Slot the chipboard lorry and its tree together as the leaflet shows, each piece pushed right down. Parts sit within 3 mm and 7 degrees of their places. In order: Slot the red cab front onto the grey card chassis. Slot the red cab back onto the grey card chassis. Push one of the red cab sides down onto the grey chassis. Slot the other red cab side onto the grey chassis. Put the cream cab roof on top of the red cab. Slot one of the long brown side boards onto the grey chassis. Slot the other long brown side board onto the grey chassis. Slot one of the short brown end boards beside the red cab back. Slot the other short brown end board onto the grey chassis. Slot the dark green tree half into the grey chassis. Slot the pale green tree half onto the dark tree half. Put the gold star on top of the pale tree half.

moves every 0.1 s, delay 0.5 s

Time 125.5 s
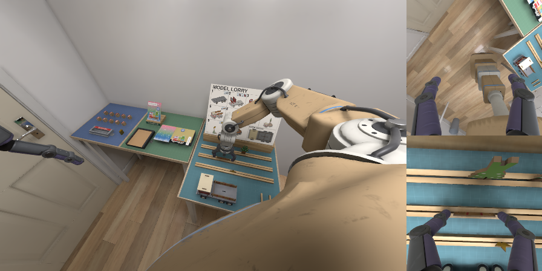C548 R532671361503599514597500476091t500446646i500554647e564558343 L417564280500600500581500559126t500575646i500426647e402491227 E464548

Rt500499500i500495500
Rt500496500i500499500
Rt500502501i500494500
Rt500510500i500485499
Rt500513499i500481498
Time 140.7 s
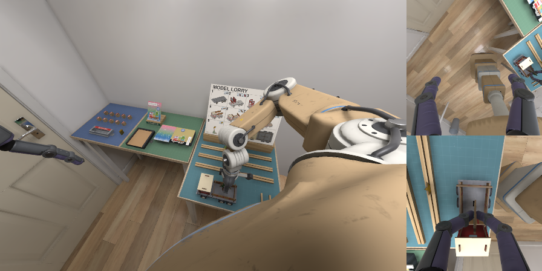C548 R529654311499600498477498403000t500494646i500508646e565558343 L417565280500600500581500559126t500575646i500426647e402491228 E464548

hold
hold
R500499499
R501500500501500500500
R501501500
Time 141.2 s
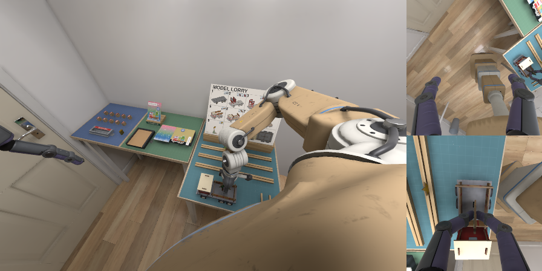C548 R528655311499600498477498403000t500494646i500508646e565559343 L417565280500600500581500559126t500575646i500426647e402491228 E464548

R501501499501500499500
R500501498
R500501498
R500502499
R500502499
R500502499
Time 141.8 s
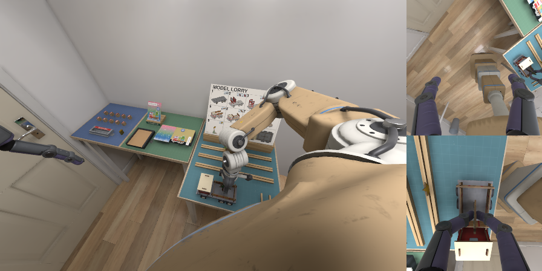C548 R529656312499600499477498403000t500494646i500508646e565559343 L417565280500600500581500559126t500575646i500426647e402491228 E464548

R500502499
R500502499
R500501498
R500501498
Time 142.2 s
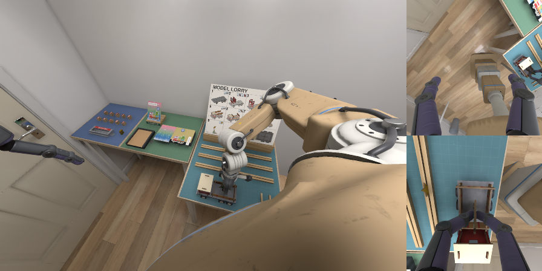C548 R529657312500600499477499403000t500494646i500508646e565560342 L417565280500600500581500559126t500575646i500426647e402491228 E464548

hold
R500500499
hold
R500501499
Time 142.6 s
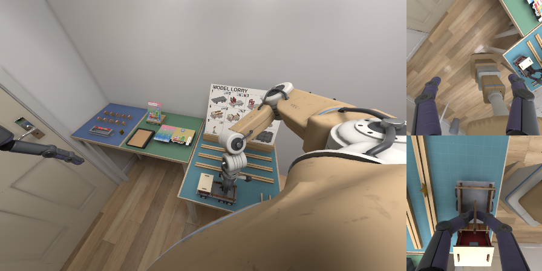C548 R529659312500600499477499403000t500494646i500508646e565561342 L417565280500600500581500559126t500575646i500426647e402491228 E464548

hold
R500500499
R500498499
hold
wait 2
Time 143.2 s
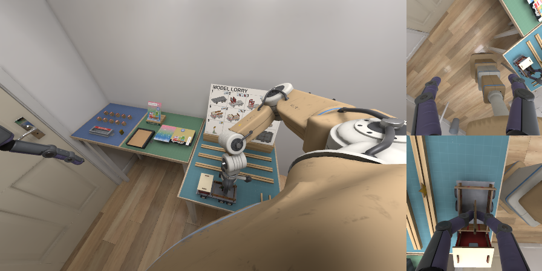C548 R529659312500600499477499403000t500494646i500508646e565561342 L417565280500600500581500559126t500575646i500426647e402491228 E464548

hold
hold
Rt500506497i500490496
Rt500501500i500499500
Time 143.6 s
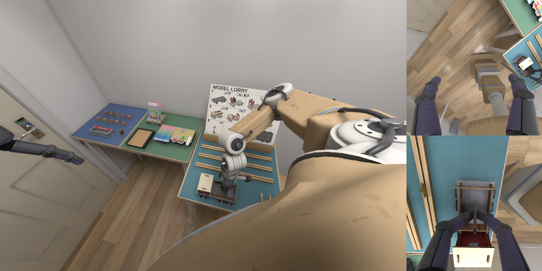C548 R529659312500600499477499403000t500494646i500508646e565561342 L417565280500600500581500559126t500575646i500426647e402491228 E464548

Rt500498500i500502500
Rt500496500i500504500
Rt500491500i500507500
Rt500492500i500507500
Rt500495500i500503500
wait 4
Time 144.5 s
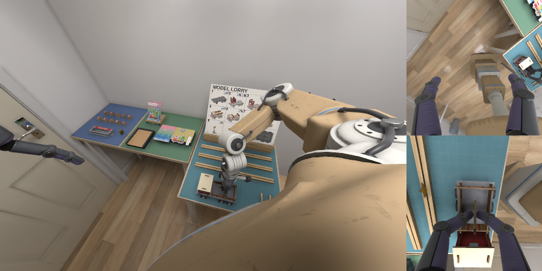C548 R529659312500600499477499403010t500487646i500514646e565561342 L417565280500600500581500559126t500575646i500426647e402491228 E464548

hold
R500496499
R500492499
R500485499
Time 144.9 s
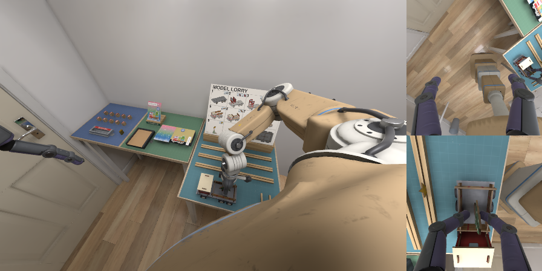C548 R529659312500600499477499403015t500484646i500515646e565561342 L417565280500600500581500559126t500575646i500426647e402491228 E464548

R500477498
R500473498
R500471498
R500472504
R502475513500500498500
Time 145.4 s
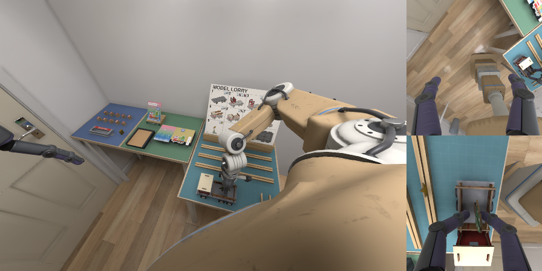C548 R529658312500600499477499403015t500484646i500515646e565561342 L417565280500600500581500559126t500575646i500426647e402491228 E464548

R505481527499500496500
R507490541499500495500
R508496550499500494500
R509498555499500493500
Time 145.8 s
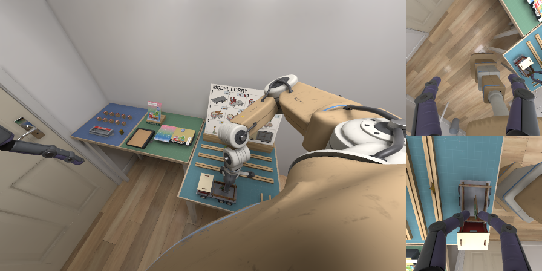C548 R529647312499600499477499403015t500484646i500515646e565555344 L417565280500600500581500559126t500575646i500426647e402491228 E464548

R509498554499500493500e495489502
R509498554499500494500
R509498553500500494500
R509499552500501493500e476496502
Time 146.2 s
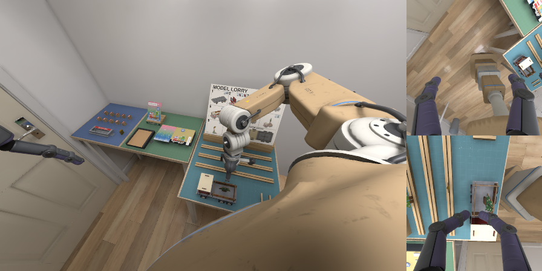C548 R531640323504600498477499403015t500484646i500515646e570547345 L417565280500600500581500559126t500575646i500426647e402491228 E464548

R508499550500501494500e467494503
R507499548500500494500
R506502539501499495500
R505508526501500496500
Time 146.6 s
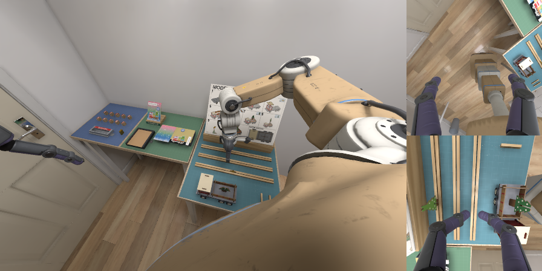C548 R534640346513599495477498403015t500484646i500515646e570543345 L417565280500600500581500559126t500575646i500426647e402491227 E464548

R503511515
R501510505
R501506499
hold
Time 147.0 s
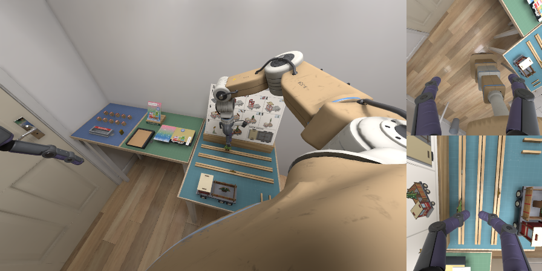C548 R538640368521597493476498403015t500484646i500515646e558541346 L417565279500600500581500559126t500575646i500426647e402491227 E464548

hold
hold
hold
hold
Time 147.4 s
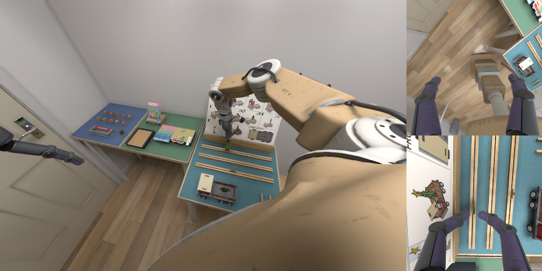C548 R540644376525597493476499403015t500484646i500515646e549546345 L417565279500600500581500559126t500575646i500426647e402491227 E464548

R500498496
hold
R501498497
hold
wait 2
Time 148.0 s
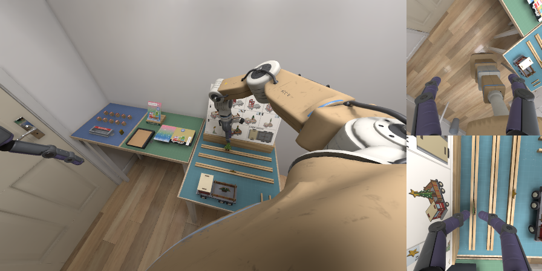C548 R540645376525597494476500403015t500484646i500515646e549547345 L417565279500600500581500559126t500575646i500426647e402491227 E464548

hold
hold
R500503498500499500500
R500508498500498500500
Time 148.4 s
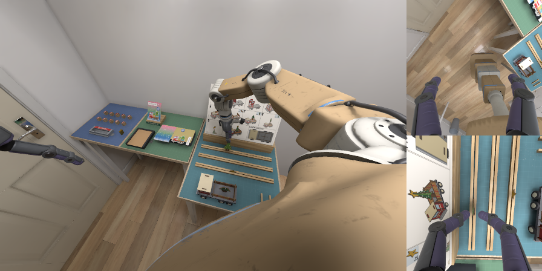C548 R540645376525597494476500403015t500484646i500515646e550547345 L417565279500600500581500559126t500575646i500426647e402491227 E464548

R500514497
R500516497
R500512497
R501504498
R500500498501500500500
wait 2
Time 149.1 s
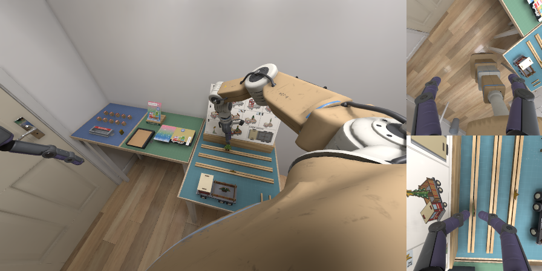C548 R540650376525597494477499403015t500484646i500515646e547551344 L417565279500600500581500559126t500575646i500426647e402491227 E464548

Rt500505500i500496500
hold
Rt500505500i500495500
Rt500505500i500495500
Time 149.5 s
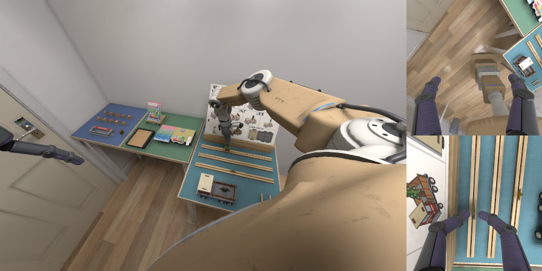C548 R540653376525597494477500403015t500484646i500515646e547553343 L417565279500600500581500559126t500575646i500426647e402491227 E464548

Rt500505500i500495500
Rt500505500i500495500
R501497498t500501499i500498499
R501493498t500505497i500491496
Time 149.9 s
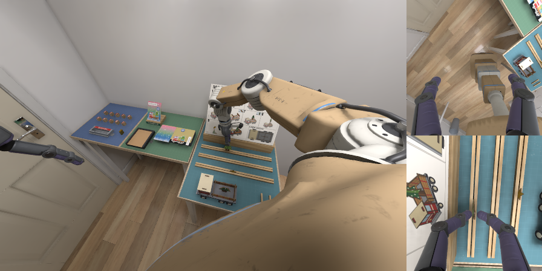C548 R540653376525597494477500403008t500488646i500512646e547553343 L417565279500600500581500559126t500575646i500426647e402491227 E464548

R500487497t500510495i500484492
R499479494500502500500t500513494i500481491
R499473489500506500500i500482491
R496471476500515500500
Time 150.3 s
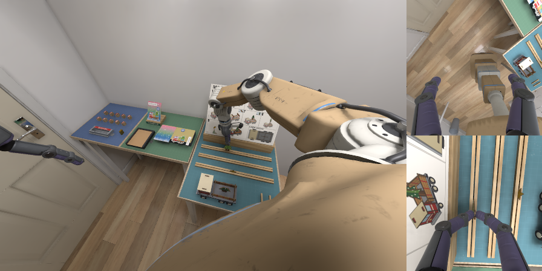C548 R540653376525597494477500403000t500492647i500509647e547552343 L417565279500600500581500559126t500575646i500426647e402491227 E464548

R494474462499524500500e519482503
R493477454499531500500e519480502
R492478449499535500500e521481500
R492479447498535500500e522485500
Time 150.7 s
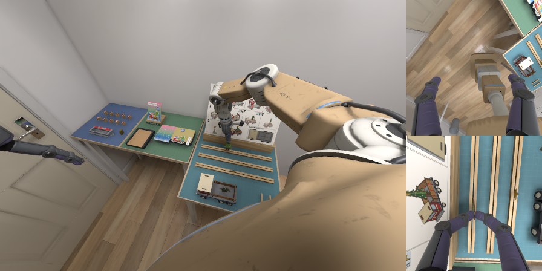C548 R539647375525597494475500403000t500493646i500507646e549549344 L417565279500600500581500559126t500575646i500426647e402491227 E464548

R492479446498535500500e523487499
R492479446498536500500e525493497
R491479446498536501500e527496496
R492480448498535501500
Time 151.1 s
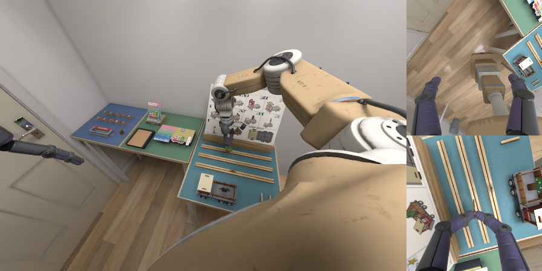C548 R537637360520597486443500418000t500493646i500507646e559540346 L417564279500600500581500559126t500575646i500426647e402491227 E464548

R491480449499535501500
R492481451499533500500
R493485456498528500500
R494493464498523501500
